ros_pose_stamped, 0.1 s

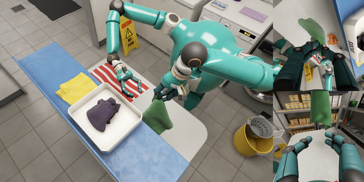R 484 -96 1048, 20 96 -22, 98 -20 1, 34, tips 0 -26 146, 12 25 147, -12 25 147. L 516 75 1242, 16 -17 -97, 80 -56 23, 0, tips 0 5 146, 12 -6 148, -12 -7 146. Base. Camera 845 239 1809, -41 -37 -83, -70 72 2
right_pose: {position: {x: 0.4845, y: -0.0960, z: 1.0481}, orientation: {x: -0.604, y: -0.494, z: -0.487, w: 0.393}}
right_gripper: {position: 0.0337}
right_thumb: {thumb_x: 0.0000, thumb_y: -0.0259, thumb_z: 0.1457}
right_index: {index_x: 0.0115, index_y: 0.0248, index_z: 0.1468}
right_middle: {middle_x: -0.0115, middle_y: 0.0251, middle_z: 0.1467}
left_pose: {position: {x: 0.5160, y: 0.0749, z: 1.2418}, orientation: {x: 0.882, y: 0.456, z: 0.030, w: 0.115}}
left_gripper: {position: 0.0000}
left_thumb: {thumb_x: 0.0000, thumb_y: 0.0054, thumb_z: 0.1461}
left_index: {index_x: 0.0115, index_y: -0.0059, index_z: 0.1481}
left_middle: {middle_x: -0.0115, middle_y: -0.0067, middle_z: 0.1460}
base: {forward: 0.0000, left: 0.0000, turn_left: 0.000}

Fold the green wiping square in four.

right_pose: {position: {x: 0.4856, y: -0.0926, z: 1.0501}, orientation: {x: -0.604, y: -0.494, z: -0.487, w: 0.393}}
right_gripper: {position: 0.0340}
right_thumb: {thumb_x: 0.0000, thumb_y: -0.0260, thumb_z: 0.1457}
right_index: {index_x: 0.0115, index_y: 0.0254, index_z: 0.1468}
right_middle: {middle_x: -0.0115, middle_y: 0.0252, middle_z: 0.1467}
left_pose: {position: {x: 0.5153, y: 0.0760, z: 1.2420}, orientation: {x: 0.854, y: 0.507, z: 0.024, w: 0.115}}
left_thumb: {thumb_x: 0.0000, thumb_y: -0.0115, thumb_z: 0.1379}
left_index: {index_x: 0.0115, index_y: 0.0093, index_z: 0.1408}
left_middle: {middle_x: -0.0115, middle_y: 0.0035, middle_z: 0.1417}
base: {forward: 0.0002, left: -0.0001, turn_left: 0.000}
